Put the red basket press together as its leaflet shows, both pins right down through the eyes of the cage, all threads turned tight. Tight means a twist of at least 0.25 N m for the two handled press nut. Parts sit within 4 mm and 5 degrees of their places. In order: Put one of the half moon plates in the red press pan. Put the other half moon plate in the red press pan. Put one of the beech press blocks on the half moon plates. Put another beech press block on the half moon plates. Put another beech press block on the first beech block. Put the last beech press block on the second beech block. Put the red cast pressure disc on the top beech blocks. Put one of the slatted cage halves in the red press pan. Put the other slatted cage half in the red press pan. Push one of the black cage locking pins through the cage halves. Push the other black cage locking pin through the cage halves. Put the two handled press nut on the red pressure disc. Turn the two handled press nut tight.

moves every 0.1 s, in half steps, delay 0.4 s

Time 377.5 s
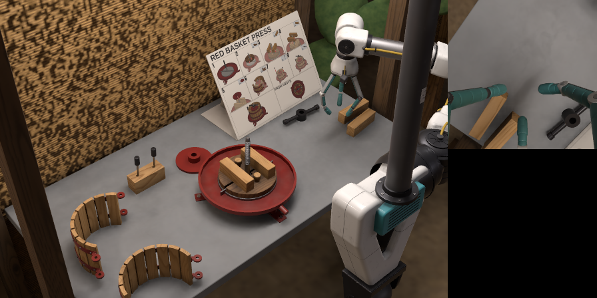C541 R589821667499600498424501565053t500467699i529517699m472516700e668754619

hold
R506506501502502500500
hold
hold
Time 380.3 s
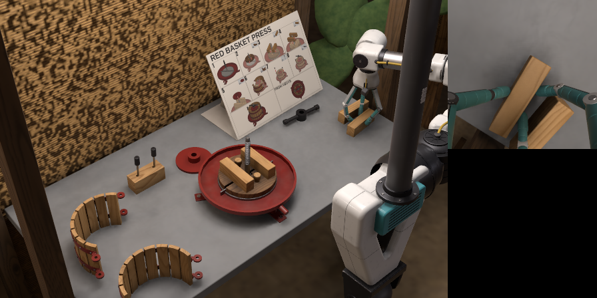C541 R609843681500600500427500568038t500474700i522514700m479513700e673759615

R471454466500502500500t500507499m503494499
R449444442i498494499m502494499
R422442417500504500500
R402442394e489484509
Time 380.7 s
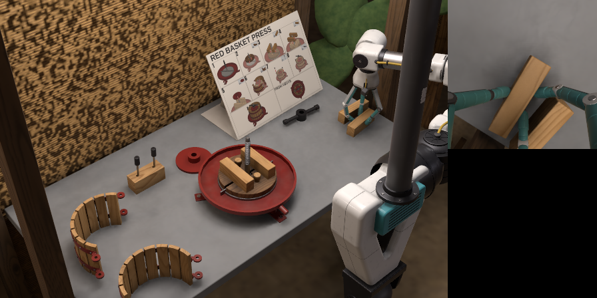C541 R608842681500600500427500568036t500474699i520513698m481512698e673759615

R389442381500504500500e477484516
R385440376
R385440376t500508498i499495499m501494499
R385440376498502500500
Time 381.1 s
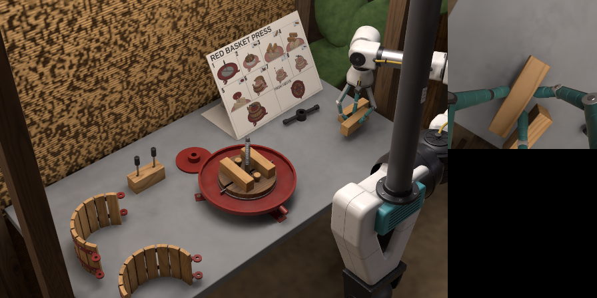C541 R599834671500600501428500569036t500473699i520512698m481512698e673757615

R387440376
R387442376e419478539
R385442376e409472540
R385444376498502500500e395462537
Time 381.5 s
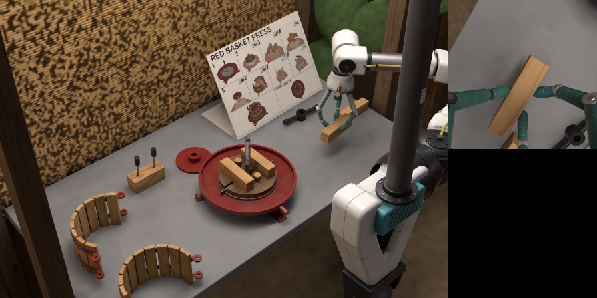C541 R580825651500600501429499570036t500473699i520512698m481512698e668755619

R382448374
R382450374
R378460374498502500500
R375466379498504502500e357466515
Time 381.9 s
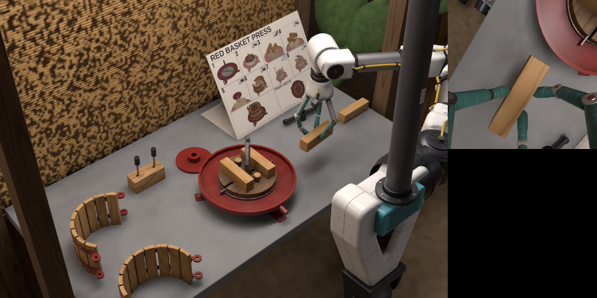C541 R561815631500600501430499571036t500473699i520512698m481511698e655751625

R372474397498506502500
R375482425500508502500
R394492455500510500500
R420508481
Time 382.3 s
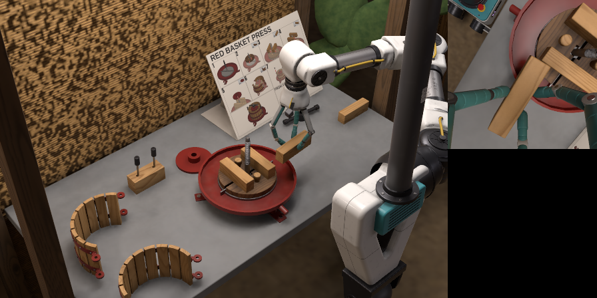C541 R542808610501600500431500572036t500473699i520512698m481511698e633745631

R453514494500506502500t500509498i500494500
hold
R494502501
hold
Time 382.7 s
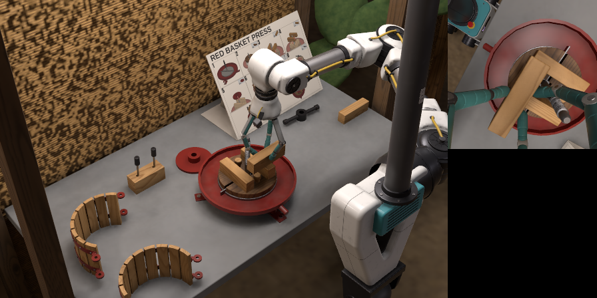C541 R522806598501600500434500575036t500473699i520512698m481511698e608740631

hold
hold
hold
hold
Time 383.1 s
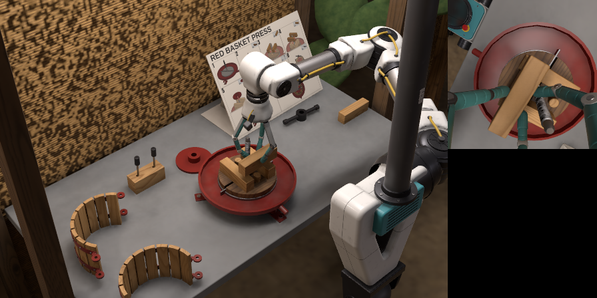C541 R518807598500600500435500576036t500473699i520512699m481512698e603741630

R500498496
R502498496
hold
hold
R500498496
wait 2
R498512498500500498500
R496526500
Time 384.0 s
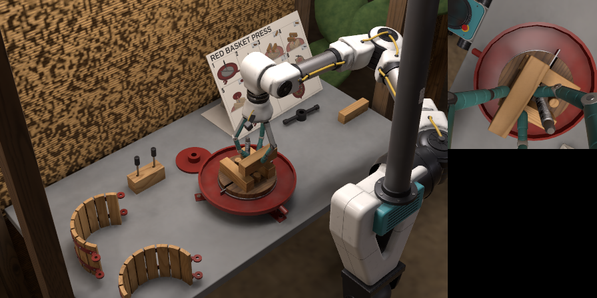C541 R518808598500600500435499576036t500473699i520512699m481512698e603742630

R496536500
R496534498500500498500
R498522498
R500510496t500508498i494497498m506496498
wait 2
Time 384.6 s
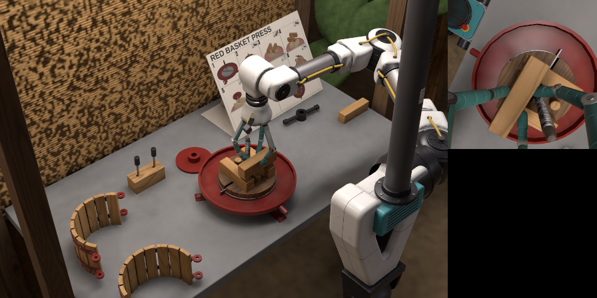C541 R517811598501600500435500576036t500473699i520512699m481512698e602744631

Rt500503500i499498500m501497500
Rt500499500i502499500m498499500
Rt500498500i503500500m497500500
Rt500498500i504500500m496500500
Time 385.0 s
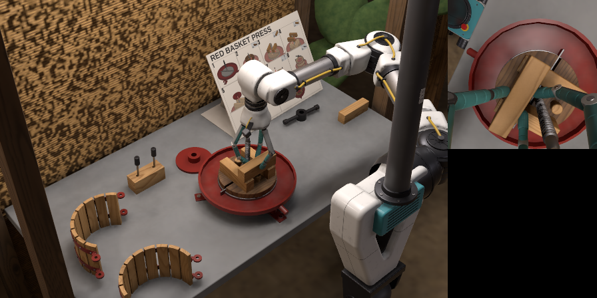C541 R517814598501600500435501576034t500474699i518513698m483512698e602745631

Rt500498500i504501500m496501500
Rt500498500i504501500m497501500
Rt500496500i506503501m494503501
Rt500498500m494503501
Ri504502501m495502501
hold
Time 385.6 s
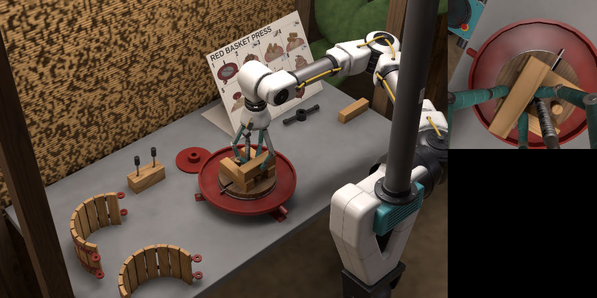C541 R517815598501600500435501576040t500471699i521513698m479513698e602745631

R500492498
R500480498t500499500m499500500
R500468498
R500462496
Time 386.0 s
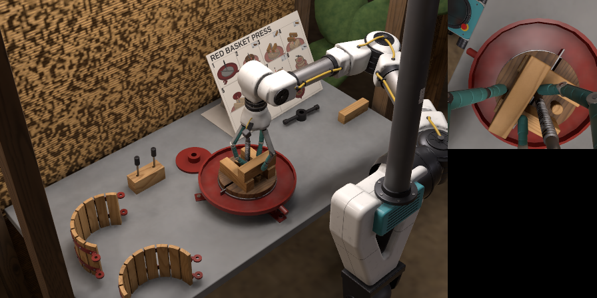C541 R517814598501600500435501576051t500468699i527516699m473516699e602745631

R505462493e510478499
R515466493
R527472490500502500500
R535476491
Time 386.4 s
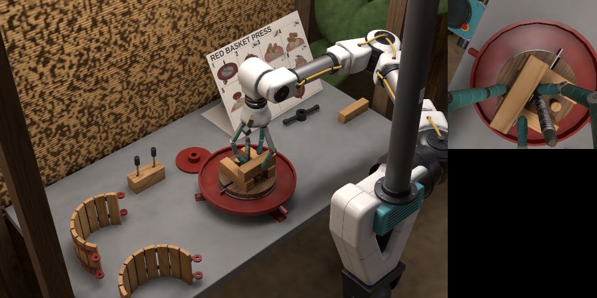C541 R517812598501600500435501576052t500467699i528516699m472516699e602744631

R543482492
R548486498500504500500
R559488513500508500500
R573490534500514500500
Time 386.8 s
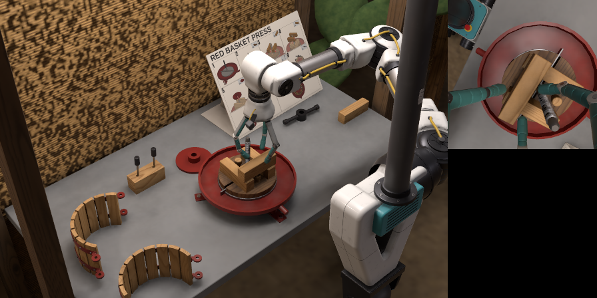C541 R520806597501600500436500577053t500467699i528516699m472516699e604741630

R588494560500520498500
R598502586500526498500e624516495
R600512606500532498500e629520489
R598520614500534500500
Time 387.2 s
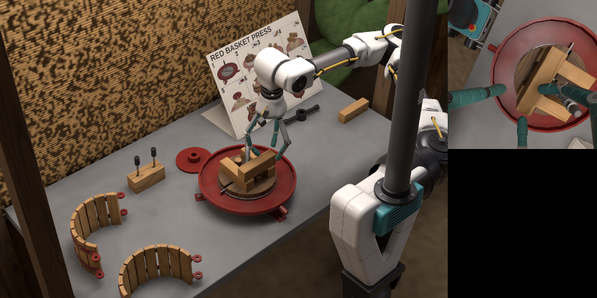C541 R529804598500600500438500578053t500467699i528516699m472516699e612740631

R597526616500536500500
R595532616500536500500
R595536616502536498500
R593538616502538498500
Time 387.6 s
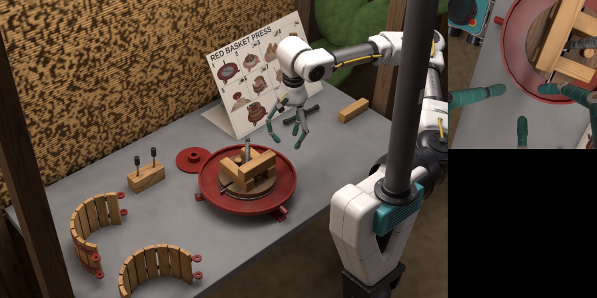C541 R544805613501600500451501587053t500467699i528516699m472516699e631742631

R593538616502538498500
R593538616502538500500e566520472
R593538616502536500500e560518473
R595538616502536500500e550514475
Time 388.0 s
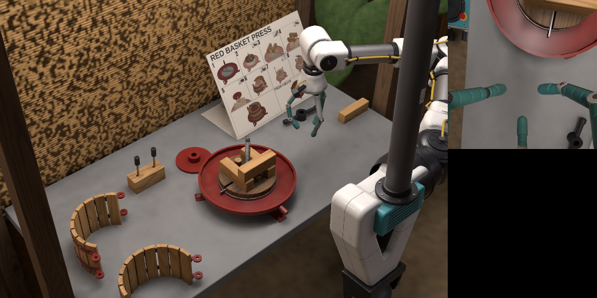C541 R560811634500600499470501595053t500467699i528516699m472516699e649748627

R595536616502538500500e536514481
R595538616502538500500
R593536616504538500500
R592536614504536498500
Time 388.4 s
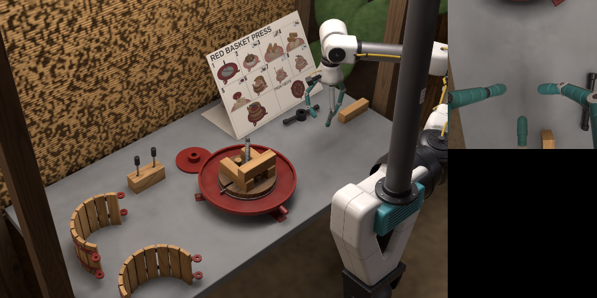C541 R575818654500600499491501600053t500467699i528516699m472516699e660751623

R588534611504536498500
R581532601502532500500
R568530582502526500500
R547530558502518500500
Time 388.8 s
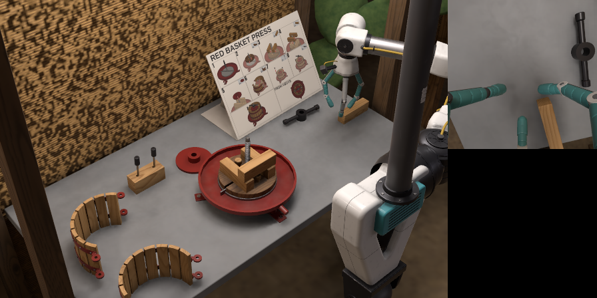C541 R591824674500600499513501599053t500467699i528516699m472516699e665754620

R527524532
hold
R504502502502502500500
hold
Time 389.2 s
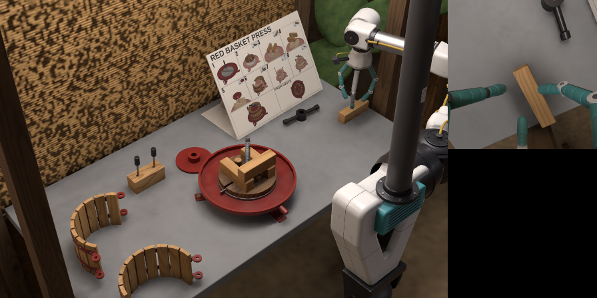C541 R604830691500600498531502595053t500467699i528516699m472516699e664756621

hold
hold
R500518498502500500500e494500505
R500538500
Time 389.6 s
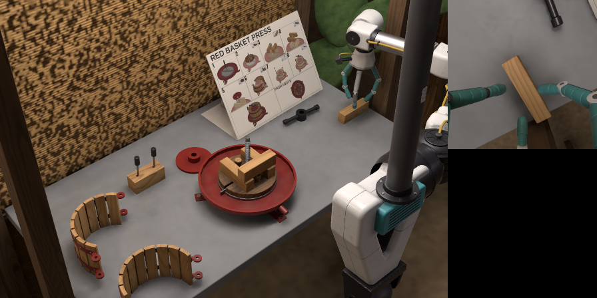C541 R607833694500600499534501594053t500467699i528516699m472516699e664757621

R500552500
R500550500502500500500
R500534496
hold
hold
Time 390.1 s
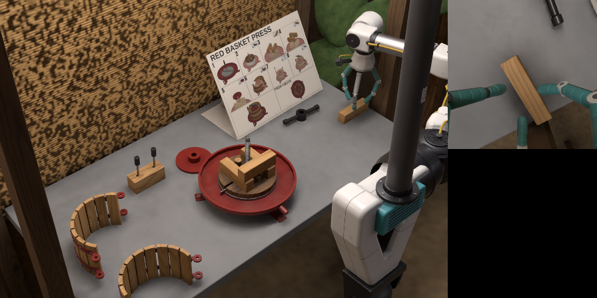C541 R607836694500600500534500594053t500467699i528516699m472516699e664757621

hold
Rt500502500i498499500m502499500
Rt500508500i493496500m507496500
Rt500511500i490494500m510494500
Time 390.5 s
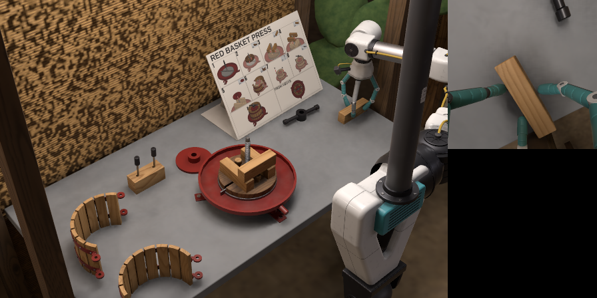C541 R607843694500600500534500594053t500467699i528516699m472516699e663758621

Rt500511500i490494500m510494500
Rt500500499i497498498m502500499
Rt500503498i491494496m505500498
R498494498i490494496m504501498
R491480493t500507499i488492497m507499499
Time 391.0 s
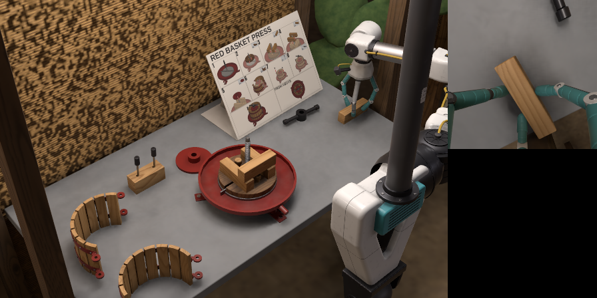C541 R607843694500600500534500594040t500474699i523514700m477513699e663758621

R480462484t500506499i489493497m507500499
R455450466i490493498
R431446448
R401446430t500503499e479486512
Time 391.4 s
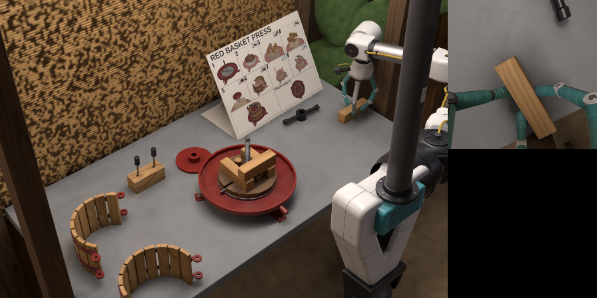C541 R607843695500600500534500594037t500475698i523513699m480510698e663758621

R382446416m507501499e467484517
R371446409e456482522
R369444405e452486522
R367446405t500504499m506497498e442486525
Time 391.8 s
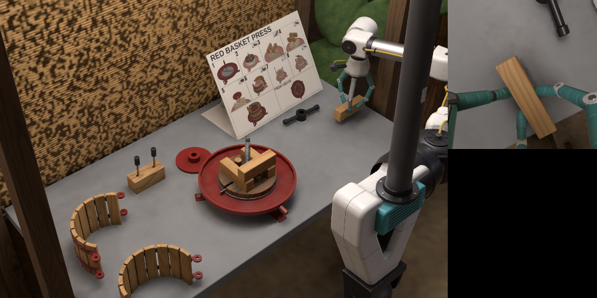C541 R601837690500600501534499594035t500478698i524514700m481510699e663757621

R367446405e434482526
R367446405e424482527
R367446405e416478526
R367448403i488494497m505501499e406478524
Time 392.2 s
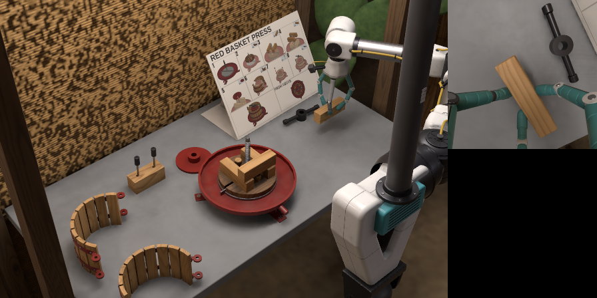C541 R581828676500600501534499594035t500478698i524513700m481510699e657754624

R367448405e399474521
R367450405e391476518
R367452403i489492497e387476512
R367458403e384476506
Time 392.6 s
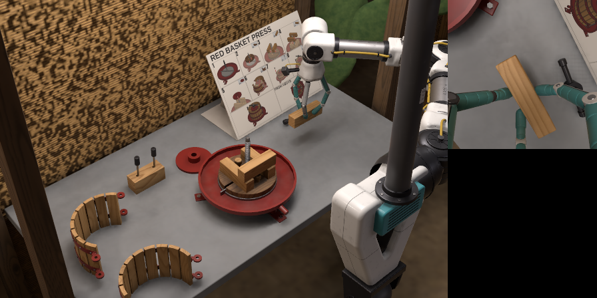C541 R558820661500600501534499594033t500478698i524513700m482508698e645751629

R367460401m506502499e375474499
R370468395e377478493
R378474390e382478486
R404482386
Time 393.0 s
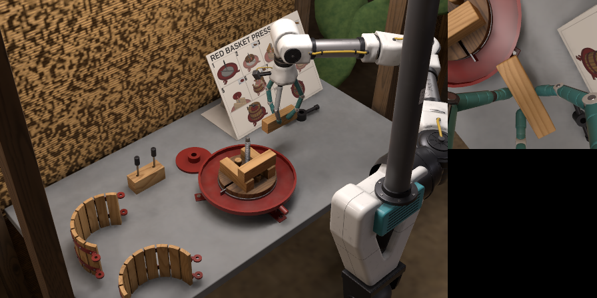C541 R536812645501600501534499594033t500478698i524514700m482508698e626746632

R434488389
R466500411
R487510439
R497512468
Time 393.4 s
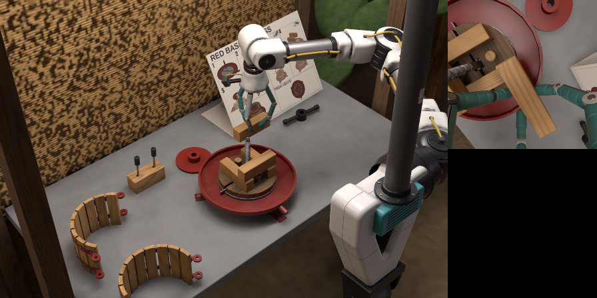C541 R515807628501600501534499594033t500478698i524513700m482509698e605742631

R501508484
hold
hold
hold
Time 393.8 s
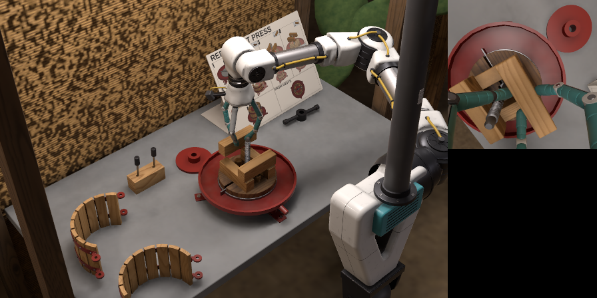C541 R506806613500600501534499594033t500478698i524513700m482509698e596741629

R502510496502502504500
R504522496507502505500
R504532496507500505500m506503499
R502532496506500503500
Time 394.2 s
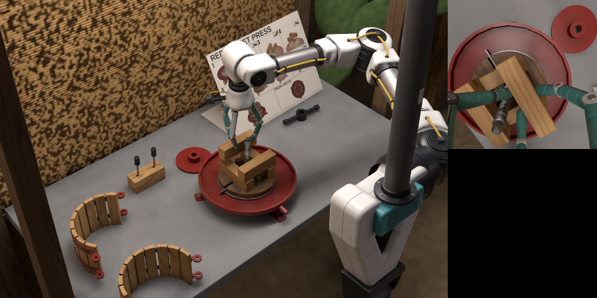C541 R506808611500600500534500594033t500478698i524513700m482509698e596741629

R500522496
R500510496502500502500i488494497m504498499
hold
hold
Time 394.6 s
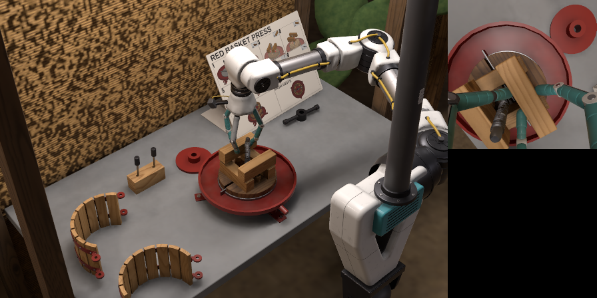C541 R506812611498600503534498594034t500478698i524513700m482509698e597743629

hold
Rt500502500i492495498m505501499
Rt500501500i497498499m502500500
Rt500499500i501500500m499500500
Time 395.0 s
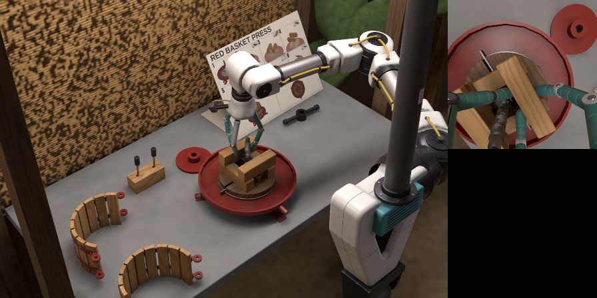C541 R506814611497600504534497594033t500478698i524514700m482508698e598745630

Rt500499500i501501500m499501500
Rt500498500i501501500m498502500
Rt500497500i502501500m498502500
Rt500494500i504502499m493505500
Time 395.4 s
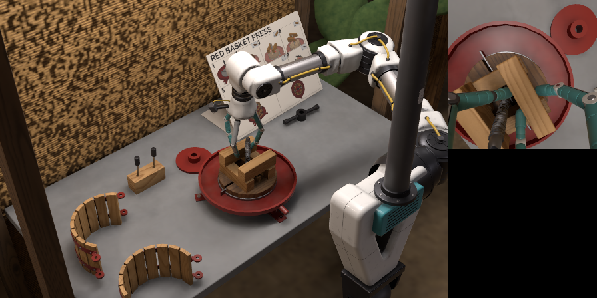C541 R506814611497600504534497594034t500478698i524514700m481508698e598745630

Rt500493501m493505501
Ri501501499m494505501
Rt500497501m498503501
R500496498m499502500
R500486498t500499500
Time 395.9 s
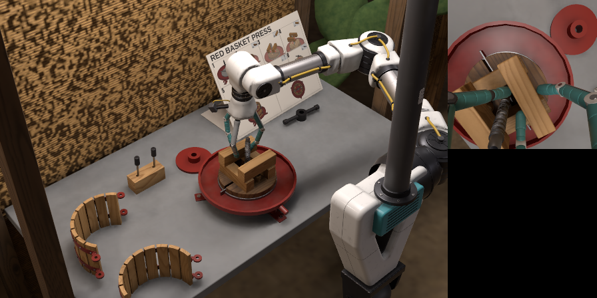C541 R506814611497600504534497594042t500474698i527516700m478510698e598745630

R500474496t500499500i500499500
R500464496m500501500
R498460498
R492464505500498500500
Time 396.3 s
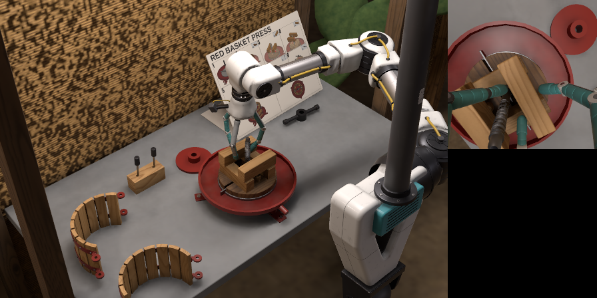C541 R506814611497600504534497594051t500469699i528517699m472515699e598745630

R485472511500496500500
R478484518500494498500
R472492523500494498500
R468496525500494498500
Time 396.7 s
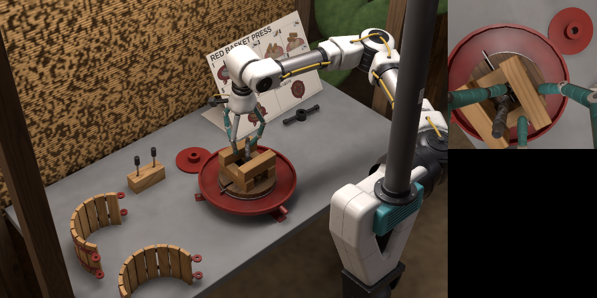C541 R506808611497600504534497594052t500468699i529516699m472516699e598742630

R466500527500492500500e475502494
R457506536500486500500e465502491
R444516545500480500500
R429540559498472498500
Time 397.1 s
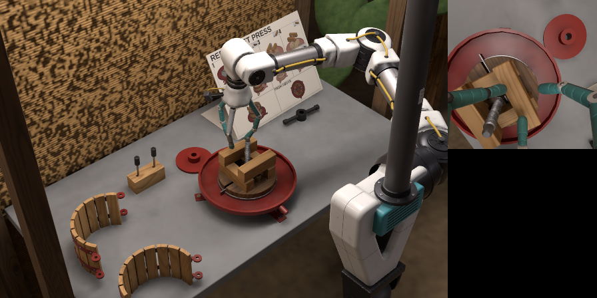C541 R502806615497600504531497595052t500468699i529516699m472516699e595741629

R417564564498464498500
R411584566498458498500
R409592564500454498500
R415590560500456498500
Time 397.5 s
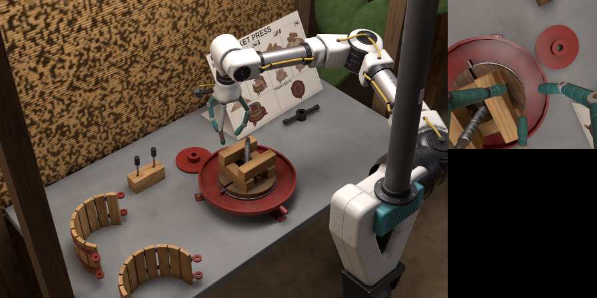C541 R495808621497600503523498597052t500468699i529516699m472516699e589741627

R424584553502462498500
R445570539502472500500
R466554523502482500500
R483530510e474514478
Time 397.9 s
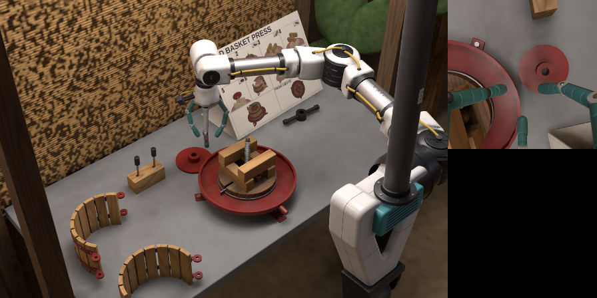C541 R480821632499600500500500600052t500468699i529516699m472516699e575749622

R494514503
hold
hold
hold
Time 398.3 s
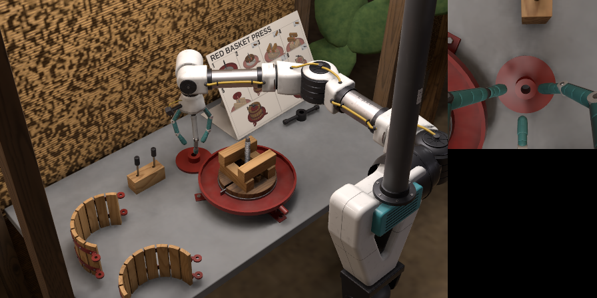C541 R471833639501600499484501599052t500468699i529516699m472516699e560757614

R500510498
R500524496
R500542496
R500550496502498502500
